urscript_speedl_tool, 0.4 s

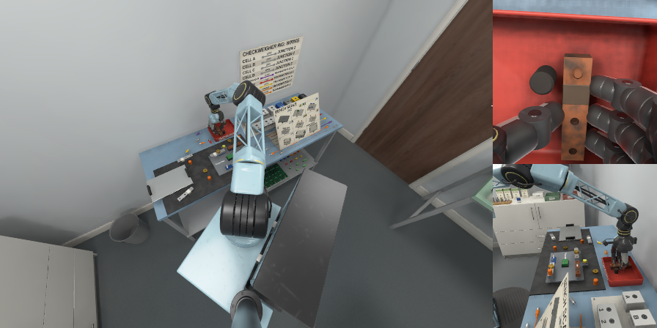R -226 932 990, 0 100 -1, -86 0 -51, 19, tips 0 -22 175, 30 20 178, 0 20 178, -30 20 178. Base. Camera 969, 0 82 57, 100 0 0

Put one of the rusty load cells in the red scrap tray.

speedl(in_tool([0.001, -0.001, 0.013, 0.00, 0.00, 0.00]), a=5)
rq_move(216)
set_thumb([0.000, -0.041, 0.013])
set_index([0.000, 0.027, 0.007])
set_middle([0.000, 0.024, 0.007])
set_ring([0.000, 0.027, 0.007])
set_base([0.000, 0.000, 0.000])
